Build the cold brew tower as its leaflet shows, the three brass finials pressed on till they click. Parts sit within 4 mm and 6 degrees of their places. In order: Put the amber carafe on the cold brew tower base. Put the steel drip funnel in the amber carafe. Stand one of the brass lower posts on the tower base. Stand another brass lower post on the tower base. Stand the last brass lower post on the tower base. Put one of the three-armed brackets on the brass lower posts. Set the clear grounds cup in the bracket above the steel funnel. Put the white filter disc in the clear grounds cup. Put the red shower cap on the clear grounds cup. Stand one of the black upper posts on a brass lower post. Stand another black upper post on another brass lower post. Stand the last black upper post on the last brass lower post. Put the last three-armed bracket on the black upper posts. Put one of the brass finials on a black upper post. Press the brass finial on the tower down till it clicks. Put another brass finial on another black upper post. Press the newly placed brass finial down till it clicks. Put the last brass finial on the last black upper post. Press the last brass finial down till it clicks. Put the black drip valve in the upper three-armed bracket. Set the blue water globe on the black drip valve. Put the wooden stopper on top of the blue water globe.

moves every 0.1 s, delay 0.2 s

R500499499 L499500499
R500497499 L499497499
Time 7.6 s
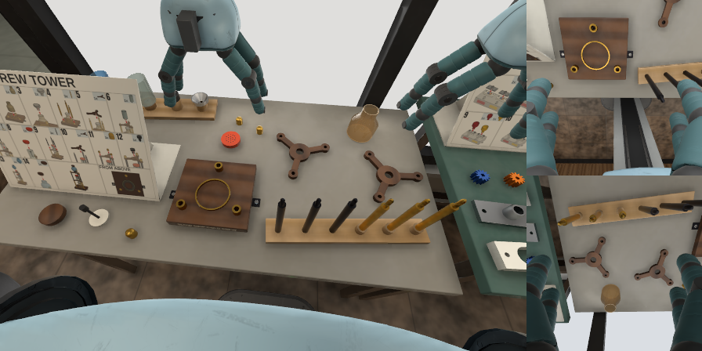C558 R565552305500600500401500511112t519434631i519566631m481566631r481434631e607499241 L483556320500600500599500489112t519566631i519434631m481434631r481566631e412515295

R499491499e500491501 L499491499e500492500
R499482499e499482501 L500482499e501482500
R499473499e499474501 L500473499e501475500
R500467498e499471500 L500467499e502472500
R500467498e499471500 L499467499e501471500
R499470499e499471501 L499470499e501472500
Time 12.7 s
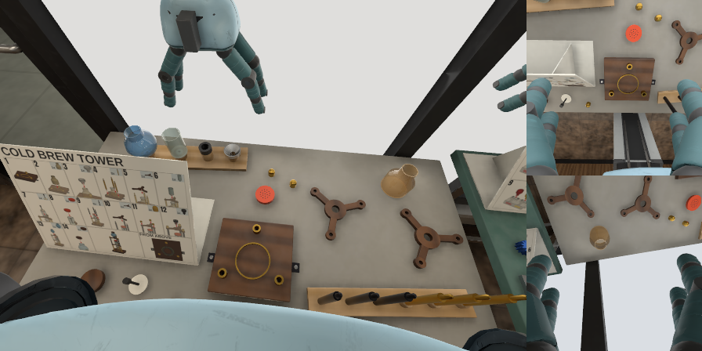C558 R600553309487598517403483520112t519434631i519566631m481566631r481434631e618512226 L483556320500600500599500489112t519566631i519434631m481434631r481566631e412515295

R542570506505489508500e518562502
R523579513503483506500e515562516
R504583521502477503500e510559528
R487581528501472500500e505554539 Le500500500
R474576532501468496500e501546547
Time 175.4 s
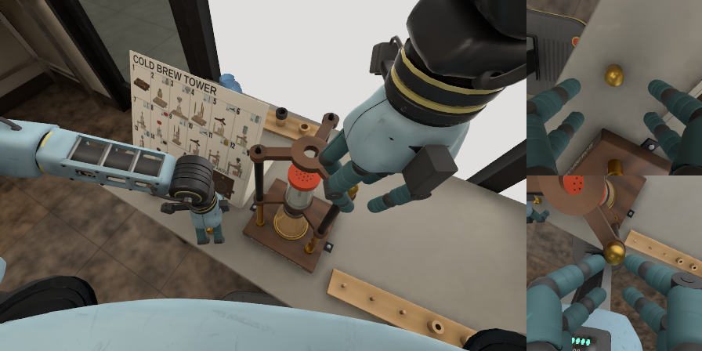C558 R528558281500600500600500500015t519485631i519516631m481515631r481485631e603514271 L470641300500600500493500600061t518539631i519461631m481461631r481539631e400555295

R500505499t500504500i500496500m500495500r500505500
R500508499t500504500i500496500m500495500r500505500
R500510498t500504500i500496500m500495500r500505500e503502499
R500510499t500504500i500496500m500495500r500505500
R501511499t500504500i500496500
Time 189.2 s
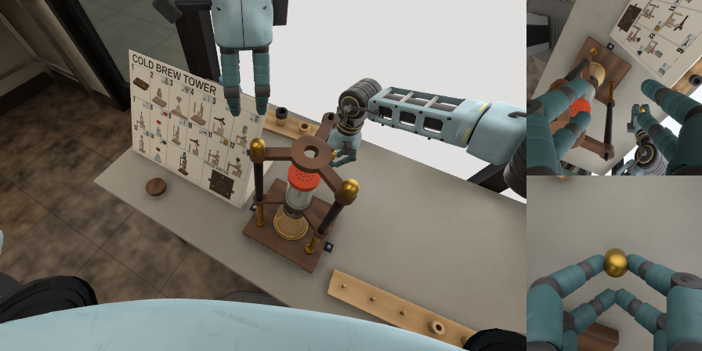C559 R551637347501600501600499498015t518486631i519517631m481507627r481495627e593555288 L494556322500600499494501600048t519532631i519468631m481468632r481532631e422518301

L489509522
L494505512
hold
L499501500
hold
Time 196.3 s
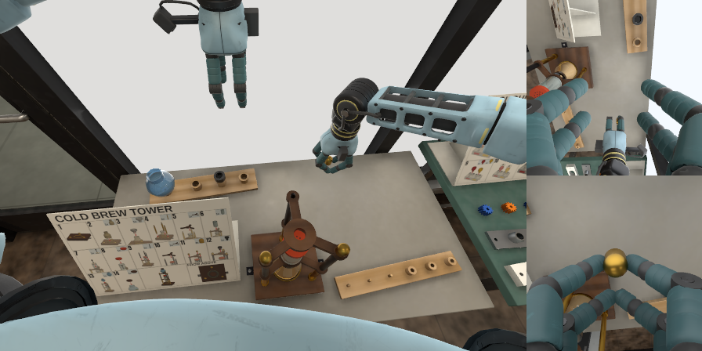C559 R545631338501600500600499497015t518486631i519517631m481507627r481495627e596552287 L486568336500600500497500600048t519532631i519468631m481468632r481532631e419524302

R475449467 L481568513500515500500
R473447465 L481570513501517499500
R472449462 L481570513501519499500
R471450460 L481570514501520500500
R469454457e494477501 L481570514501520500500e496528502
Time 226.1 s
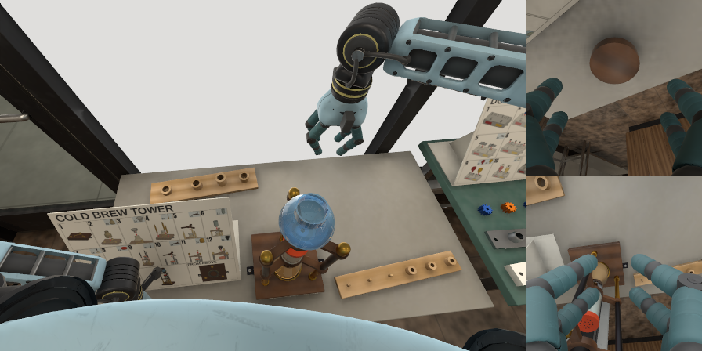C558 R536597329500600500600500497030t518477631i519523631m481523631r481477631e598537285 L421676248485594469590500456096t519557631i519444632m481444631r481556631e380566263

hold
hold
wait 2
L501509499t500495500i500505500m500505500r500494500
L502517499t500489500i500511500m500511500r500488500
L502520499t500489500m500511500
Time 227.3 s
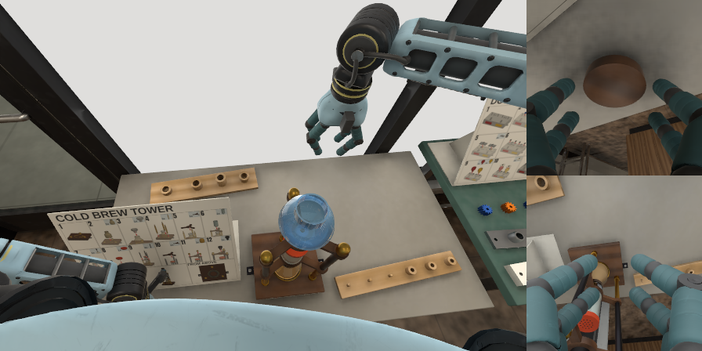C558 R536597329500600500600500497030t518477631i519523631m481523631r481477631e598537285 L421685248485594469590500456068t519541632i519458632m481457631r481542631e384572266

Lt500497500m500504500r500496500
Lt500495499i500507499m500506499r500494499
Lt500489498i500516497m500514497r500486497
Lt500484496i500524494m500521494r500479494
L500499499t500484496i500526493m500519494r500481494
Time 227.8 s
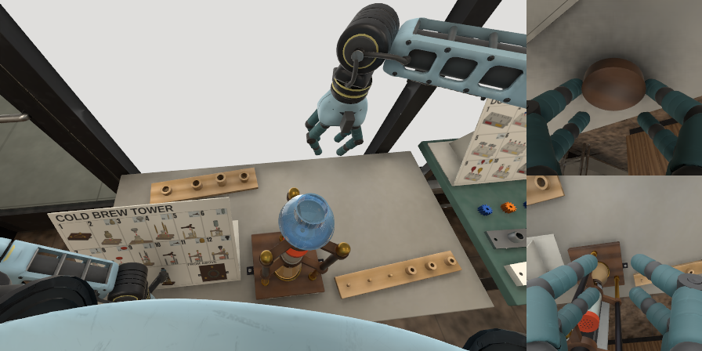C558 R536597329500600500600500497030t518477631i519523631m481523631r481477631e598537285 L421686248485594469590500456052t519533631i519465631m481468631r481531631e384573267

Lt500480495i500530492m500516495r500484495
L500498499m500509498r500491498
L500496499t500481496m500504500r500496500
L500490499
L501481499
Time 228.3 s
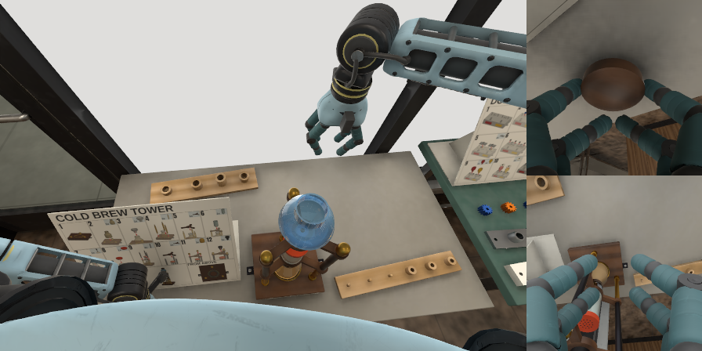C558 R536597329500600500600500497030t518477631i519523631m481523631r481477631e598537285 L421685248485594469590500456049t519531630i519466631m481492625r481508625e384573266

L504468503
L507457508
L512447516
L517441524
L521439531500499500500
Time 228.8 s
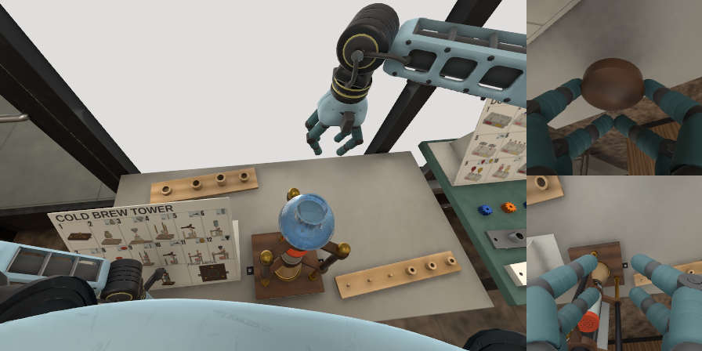C558 R536597329500600500600500497030t518477631i519523631m481523631r481477631e598537285 L422676249485594469590500456049t519531631i519466631m481492625r481507625e380567263

L524440535500498500500
L525442538
L527443540500498501500
L528444541499498501500
L529445542499498501500
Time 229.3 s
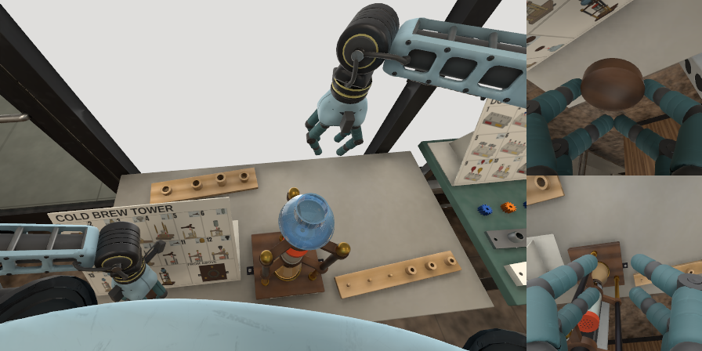C558 R536597329500600500600500497030t518477631i519523631m481523631r481477631e598537285 L430653261486594470590500457049t519531631i519466631m481492625r481507625e377558260

L532445539499497500500e511494533
L535444536e515493538
L538443531500497500500
L540442527
L543442522500497500500
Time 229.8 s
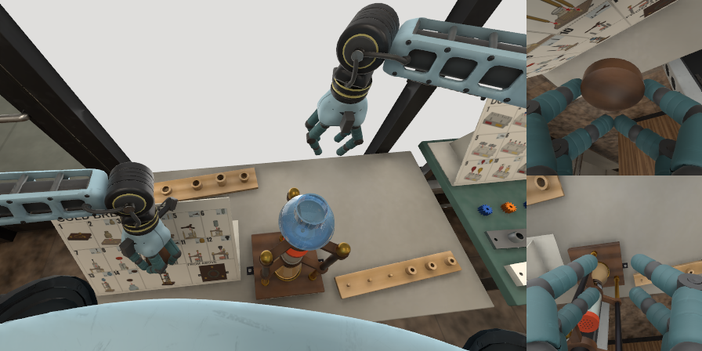C558 R536597329500600500600500497030t518477631i519523631m481523631r481477631e598537285 L442631277487594469592500460049t519531631i519466631m481492625r481507625e380556270

L546442517499497500500
L548443512499497500500
L550443508499497500500
L551444503499497500500
L553445499500497500500
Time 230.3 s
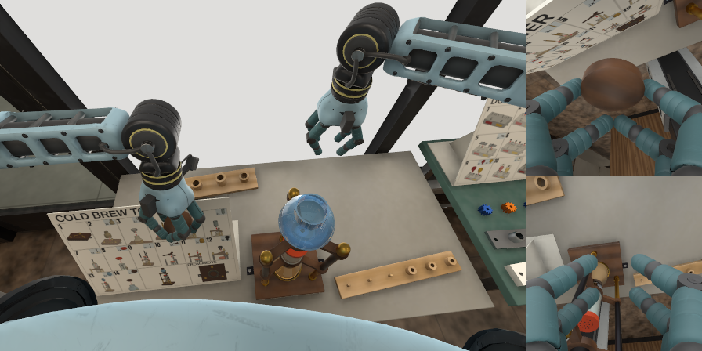C558 R536597329500600500600500497030t518477631i519523631m481523631r481477631e598537285 L458608287488594469593500464049t519531631i519466631m481492625r481507625e391552287

L554446495500497500500e552475535
L554446492500497500500e554471530
L555447489499497500500
L556449487499497499500
L557451486
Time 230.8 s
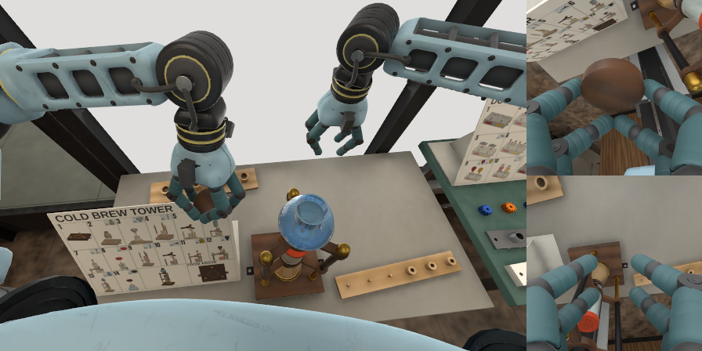C559 R536597329500600500600500497030t518477631i519523631m481523631r481477631e598537285 L479586287488594469595501468049t519531631i519466631m481492625r481507625e410544302

L558453485499498499500
L558457485500498499500
L556465485
L550482487500498499500
L542500489
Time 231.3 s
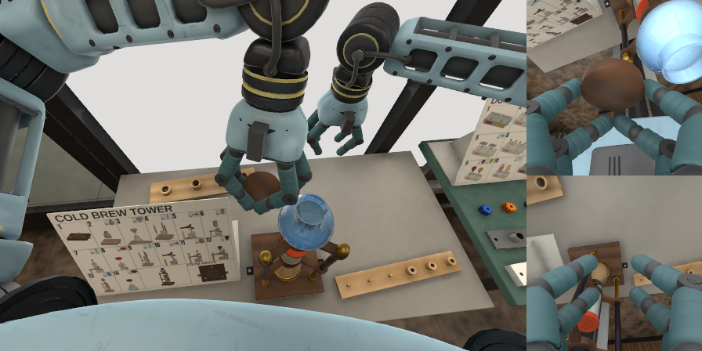C559 R536597329500600500600500497030t518477631i519523631m481523631r481477631e598537285 L501567283489594468595501470049t519531631i519466631m481492625r481507625e433532308

L527514492
L514521495
L505517497
L500510498
hold
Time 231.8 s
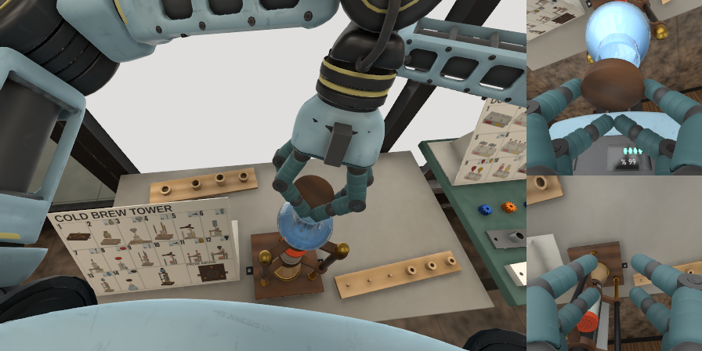C558 R536597329500600500600500497030t518477631i519523631m481523631r481477631e598537285 L516566280490594468596501472049t519531631i519466631m481492625r481507625e448530308

hold
hold
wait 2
L498500499
hold
hold
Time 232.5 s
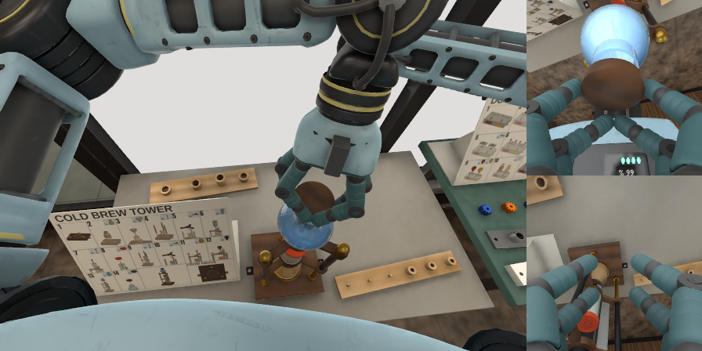C558 R536597329500600500600500497030t518477631i519523631m481523631r481477631e598537285 L517568279491594467596500472049t519531631i519466631m481492625r481507625e448531308

hold
L500503499500500501500
L501505499
L501508499
L501509498
L500510498
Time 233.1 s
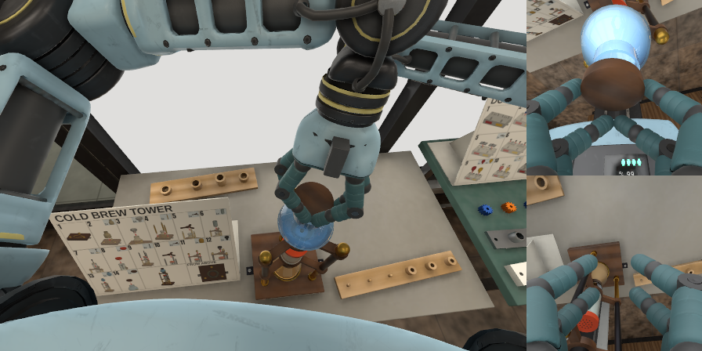C558 R536597329500600500600500497030t518477631i519523631m481523631r481477631e598537285 L517569279490594467596500472049t519531631i519466631m481492625r481507625e448531308

L499509499
L499506499
hold
hold
hold
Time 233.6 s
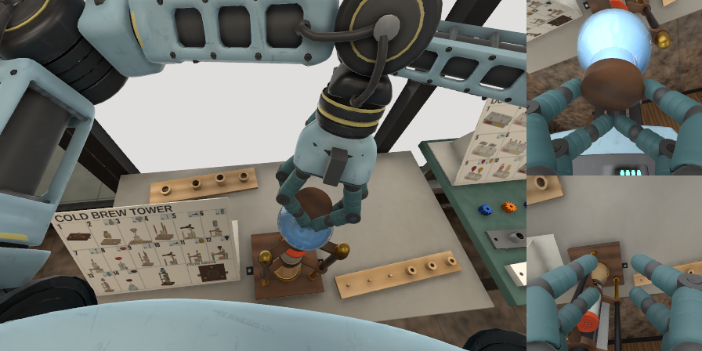C558 R536597329500600500600500497030t518477631i519523631m481523631r481477631e598537285 L517573279490594467596501472049t519531631i519466631m481492625r481507625e448533309

Lt500486497i500523495
L499499499t500495499i500508499
L499498499t500501500i500499500m500499500r500501500
L499496499t500503500i500497500m500497500r500503500
L499490499t500505500i500495500m500494501r500506501
L499482498t500517500i500484500m500471505r500530505
L495470497504500499500t500518500i500483500m500466505r500535505
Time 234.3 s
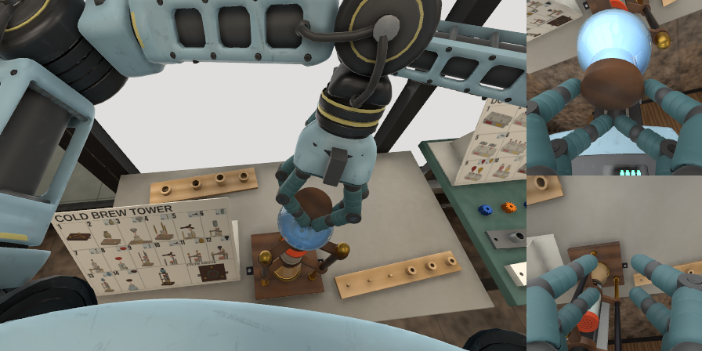C558 R536597329500600500600500497030t518477631i519523631m481523631r481477631e598537285 L517573279490594467596501472054t519534631i519463631m481491626r481509625e448533309

L490460495508500498500t500510500i500490500m500470504r500531504
L483455497513500496500i500499500m500482501r500518501e484467491
L479456501517501495500i500503500m500491500r500509500e477460487
L483462513519501494500t500499500m500495500e476460484
L491470525519500494500e481469486
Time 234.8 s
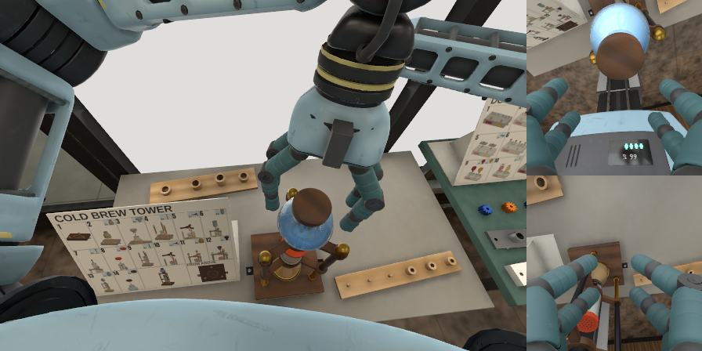C559 R536597329500600500600500497030t518477631i519523631m481523631r481477631e598537285 L514559279493597477596500472083t519549631i519450631m481456631r481545631e446526307

L497478529515500496500e488480490
L500485527511500497500r500501500e492485492
L501491518507500498500e495489494
hold
hold
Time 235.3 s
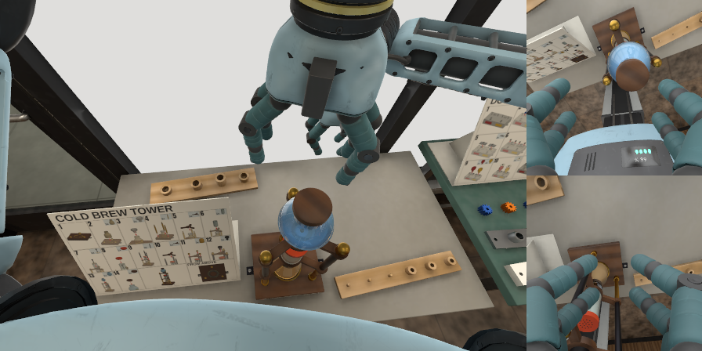C558 R536597329500600500600500497030t518477631i519523631m481523631r481477631e598537285 L512549289499600498596500472081t519548631i519452631m481452631r481547631e439514302

hold
hold
hold
hold
hold
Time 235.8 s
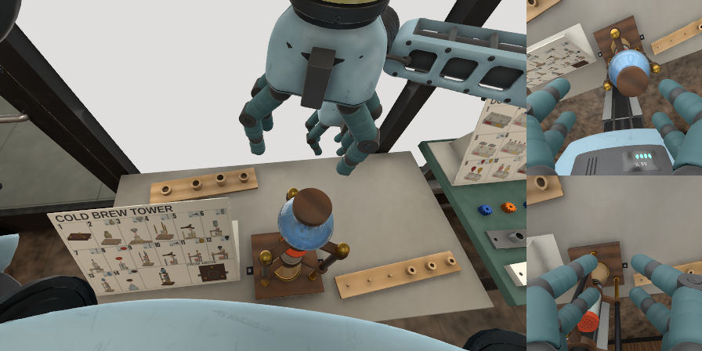C558 R536597329500600500600500497030t518477631i519523631m481523631r481477631e598537285 L512549291500600500596500472081t519548631i519452631m481452631r481547631e439512301

hold
hold
hold
hold
hold
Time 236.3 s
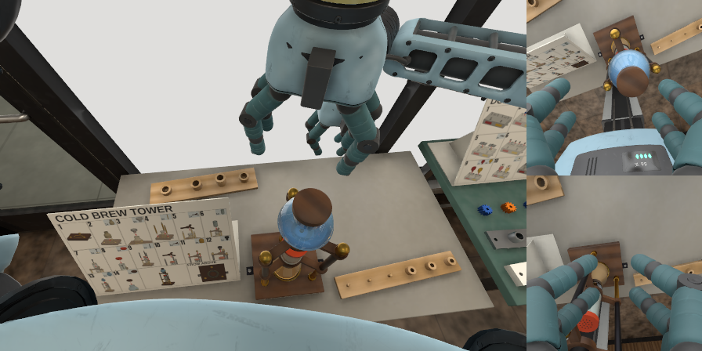C558 R536597329500600500600500497030t518477631i519523631m481523631r481477631e598537285 L512549291500600500596500472081t519548631i519452631m481452631r481547631e439512301

done
